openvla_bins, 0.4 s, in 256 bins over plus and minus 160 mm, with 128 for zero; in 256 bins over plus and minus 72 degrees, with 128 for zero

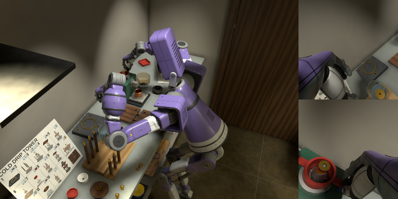R -162 -239 2016, 0 77 63, -89 -29 36, 13, tips 14 33 123, 24 61 125, 7 61 125, -10 40 60. L -239 12 1445, -1 77 64, 85 34 -40, 43, tips 15 -18 124, 24 -75 126, 6 -76 125, -10 -40 66. Base. Camera 1313, 1 -77 -64

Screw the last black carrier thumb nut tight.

127 128 128 128 192 181 0 127 121 132 129 131 130 128 131 129 128 129 126 128 128 128 128 128 128 112 128 128 128 128 128 128 128 128 128 128 128 128 128 128 128
